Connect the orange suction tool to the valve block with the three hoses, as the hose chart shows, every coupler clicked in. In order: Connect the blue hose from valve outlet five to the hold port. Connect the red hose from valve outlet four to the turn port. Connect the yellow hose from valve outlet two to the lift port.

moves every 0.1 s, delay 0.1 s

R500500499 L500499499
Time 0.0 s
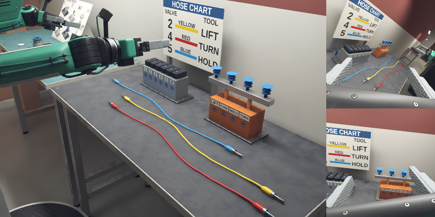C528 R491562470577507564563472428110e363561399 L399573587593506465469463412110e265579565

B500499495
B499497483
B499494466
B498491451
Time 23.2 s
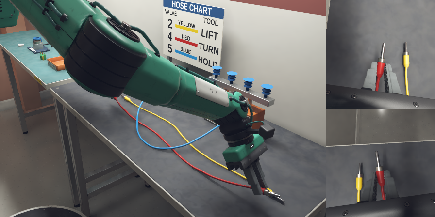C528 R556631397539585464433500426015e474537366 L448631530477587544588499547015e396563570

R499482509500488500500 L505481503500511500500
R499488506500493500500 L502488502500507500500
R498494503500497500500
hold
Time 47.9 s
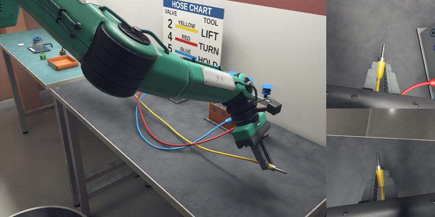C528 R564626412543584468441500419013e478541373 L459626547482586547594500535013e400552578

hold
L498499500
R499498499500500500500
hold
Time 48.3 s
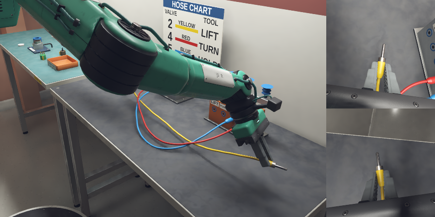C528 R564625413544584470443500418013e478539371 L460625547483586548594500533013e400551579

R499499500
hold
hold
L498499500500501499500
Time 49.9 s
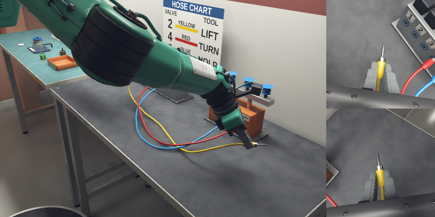C528 R556622432553584498496500400013e477533367 L462624552507586551599500487013e398544588

R486496525501481500500 L500498506500517500500
R485496527501481500500 L501497506500517499500
R482496531500481500500 L501498506500516499500
R477497537500482500500 L501498506500516500500
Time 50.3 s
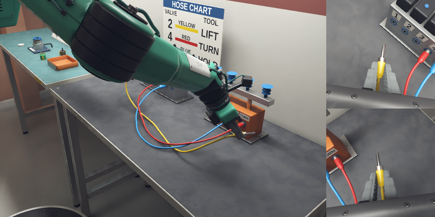C528 R551621443552584513524500403013e477531366 L463623554519586548593499463013e396540593

R473499543500483500500 L501498505500516500500
R470500546500486500500 L501497505500516500500
R467500548500488500500 L501498505500517500500e496487511
R467500548501489500500 L501498506500517500500
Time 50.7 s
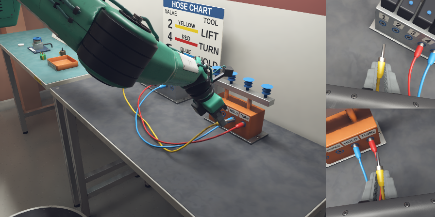C528 R540621461548584524545500411013e478535369 L464623556530586542582500443013e393536598

R468501548500489500500 L502499505499516500500
R472504547500490500500 L504502507500515500500
R478507544500491500500 L507507509500514500500
R492512531500494500500 L509510510500509500500
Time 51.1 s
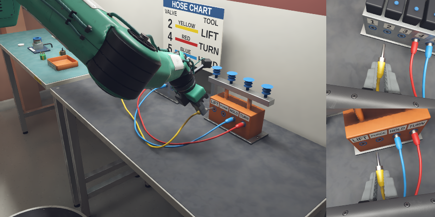C528 R527623481544584531558500419013e479544377 L465623559539585534566500425013e390532602

R503513518 L508510509500504500500
R504508507 L504506504
R501501501
L498499500
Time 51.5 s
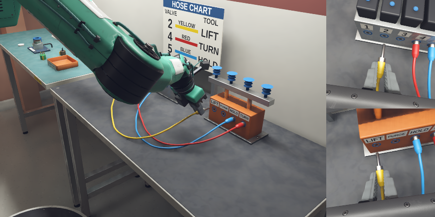C528 R528627488542584533561500421013e480550385 L469627562541586532562500421013e390532602

hold
hold
hold
R499500501
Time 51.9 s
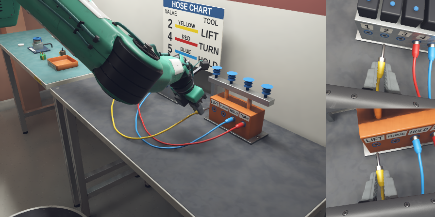C528 R528627488543584533561500421013e480550385 L469627562541586532562500421013e390532602

L499500500
hold
hold
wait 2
R502503502 L501504503
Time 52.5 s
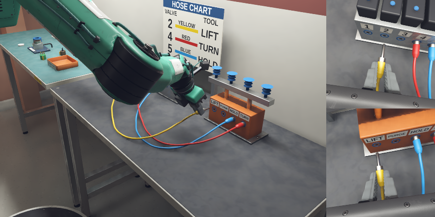C528 R528627488543584533561500421013e480550385 L469627562541586532562500421013e390533602

R504507504500499499500 L504508506500501500500e503501497
R507507506 L507508507e504501496
R508504507 L508504508499501499500e504500497
R507501506 L507502506e502500498
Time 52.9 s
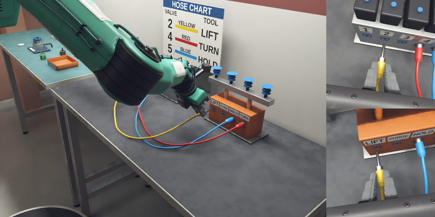C528 R531630490543584533562500421013e480552387 L471630564541586532561500421013e391533601

R505499505 L506500506
R505498504 L504499504
R504499504 L504499505
Re499505505
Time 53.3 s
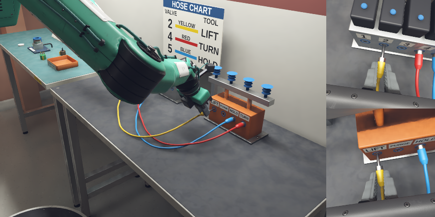C528 R533630492543584533562500421013e481553390 L474631566541586531561499421013e391533601

R501498502
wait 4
L499499499
hold
hold
R501498502 L501498501500501500500
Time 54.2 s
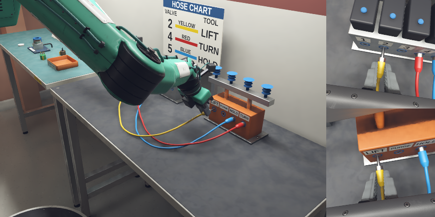C528 R534631492543584533562500421013e481554391 L475631567541586531561499421013e391533601

R504498505 L504498503
R506498506 L507499505
R507498507 L508499506
R509498508 L509499507
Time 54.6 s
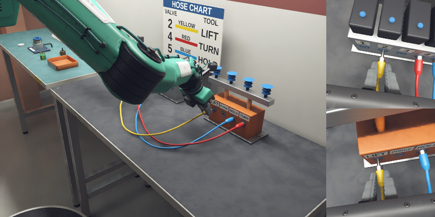C528 R536631493542584533562500421013e481554393 L476631568541586531561500421013e392533600

R509498508 L509499507
R510498509 L511499508
R512499510 L513499509
L512499509
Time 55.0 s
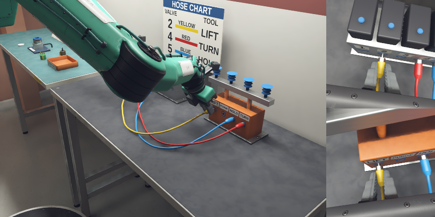C528 R538630495542585532562499421013e483554395 L478631569540586531561500421013e393533600

hold
hold
hold
R501498502 L502499501
R498498500 L499499498
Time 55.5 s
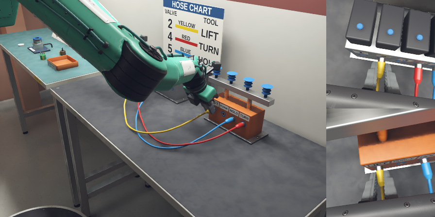C528 R539631496542585532562499421013e483555396 L479631570540586531561500421013e393533599

R498498499 L498498498
L498498498
hold
R498498500
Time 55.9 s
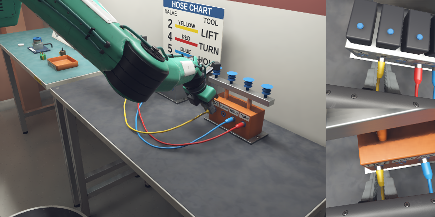C528 R539631496542584533562500421013e483554395 L479631570541586531561500421013e392533600

R498498500500500500521 L498498498500500500521
L499498499
R498497500 L499497500
R496491498 L496492499e501494502
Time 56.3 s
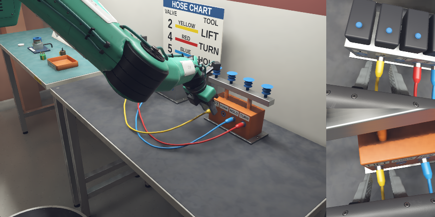C528 R539630496542584533562500421034e483554395 L479631570541586531561500421034e393533600

R493482495 L492484496e499489506
R489471491 L487472493e496484511
R486462487 L482464490e493480514
R485456483 L476460488e491478515
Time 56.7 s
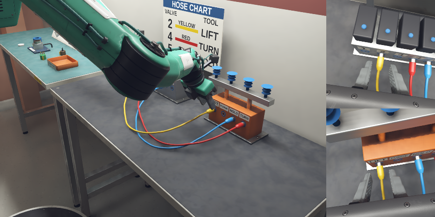C528 R536622493543584533562500421034e483551391 L476622568541586531561500420034e392529603

R486454480 L472459489e489476516
R486454478 L470460489e488478515
R487454479 L469461490e488478514
R488455479 L469462490
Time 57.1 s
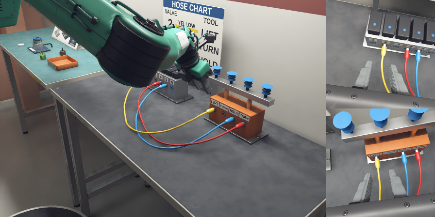C528 R530603484543584533562499421034e483539379 L464606563541586531561500420034e387519609

R488458480 L471465491
R490466485 L478472493
R493477489 L484480495
R496488495 L491490498
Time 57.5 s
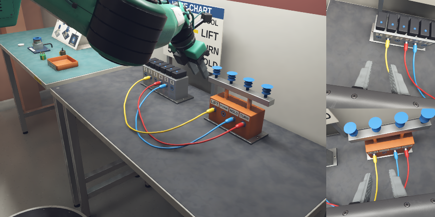C528 R526587477543584533562500421034e482527370 L454592560542585531561500420034e382512614

hold
hold
R499499500
hold
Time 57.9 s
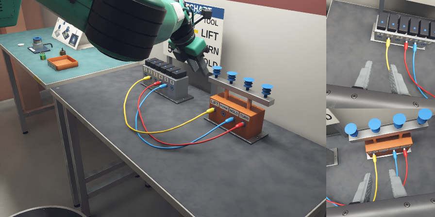C528 R525586476542584533562500421034e482524368 L453591559541586531561500421034e381511615

hold
hold
R498498499 L498499500
hold
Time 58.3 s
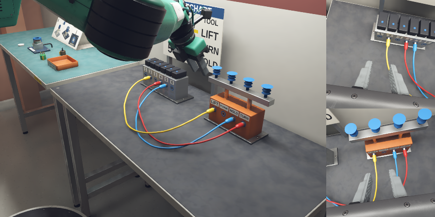C528 R525585476542584533562500421034e482524368 L453591559541586531561500421034e381511615

hold
hold
hold
hold
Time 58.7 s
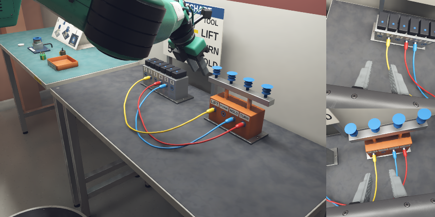C528 R525585476542584533562500421034e482524368 L453591559541586531561500421034e381511615

hold
hold
hold
hold
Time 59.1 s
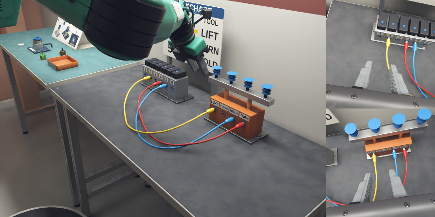C528 R525585476542584533562500421034e482524368 L453591559541586531561500421034e381511615

done
